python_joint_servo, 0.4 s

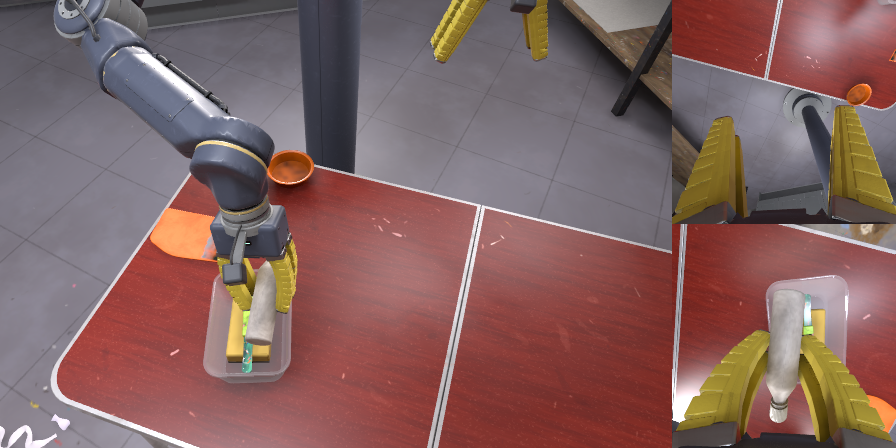R joints 60 15 -69 67 77 -87 81, 746 -71 118, 27 11 -96, -12 -98 -15, 33. L joints 87 51 -83 125 -128 117 -141, 470 240 353, 0 0 -100, 7 -100 0, 110. Camera 1117 35 778, -61 -1 -79, -2 100 0
right.servo_j([1.052, 0.269, -1.210, 1.165, 1.349, -1.520, 1.412])
right.gripper.move(0.033)
left.servo_j([1.511, 0.887, -1.444, 2.182, -2.235, 2.035, -2.463])
left.gripper.move(0.110)

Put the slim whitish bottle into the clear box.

right.servo_j([1.035, 0.314, -1.268, 1.223, 1.142, -1.435, 1.279])
right.gripper.move(0.023)
